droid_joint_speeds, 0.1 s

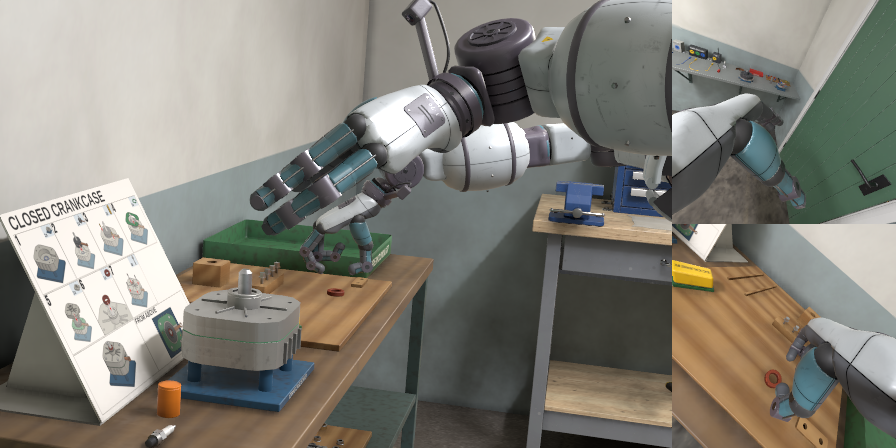R joints 109 79 -94 100 82 -42 8, 718 -493 912, 0 1 -100, 96 27 0, 28, tips 24 25 133, 25 91 135, 9 54 92. L joints 78 114 -41 138 49 -78 153, 533 590 1235, 79 4 -61, 8 -100 4, 119, tips 21 14 152, 30 -130 154, 6 -130 154. Torso joints 439. Base. Camera 272 1553 1380, 21 -96 -17, -97 -23 7

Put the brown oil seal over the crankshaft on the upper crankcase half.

[-0.10, -0.03, -0.02, -0.01, -0.08, 0.11, 0.06, 0.77, 0.000, 0.000, 0.000, 0.000, 0.000, 0.000, 0.000, 0.000, 0.000, 0.00, 0.00, 0.00, 0.00, 0.00, 0.00, 0.00, 0.00, 0.000, 0.000, 0.000, 0.000, 0.000, 0.000, 0.000, 0.000, 0.000, 0.000, 0.000, 0.000, 0.00]
